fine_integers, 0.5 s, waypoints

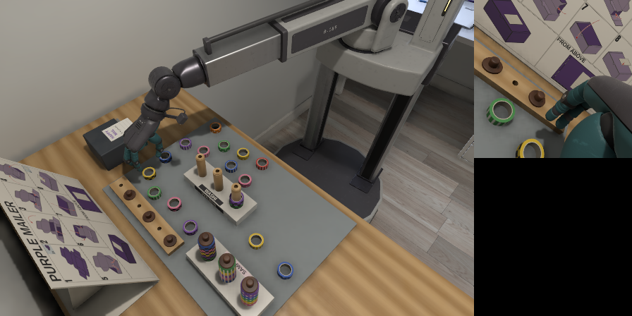R 784 -271 86, -1 1 -100, 98 -18 -1, 52, tips 15 14 122, 24 81 123, 6 81 123, -8 31 79, -18 32 70. Base. Camera 1087 303 805, -49 -41 -77, -62 78 -1
78436,-27101,8576,-24012,-20116,30,5207,1479,1395,12226,2375,8086,12301,601,8117,12347,-834,3139,7873,-1773,3224,7042,0,0,0

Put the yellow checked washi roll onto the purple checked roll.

78649,-28152,6200,-24074,-20145,47,5252,1491,1408,12229,2373,8105,12301,597,8121,12344,-832,3121,7808,-1736,3278,7096,17,-9,-1
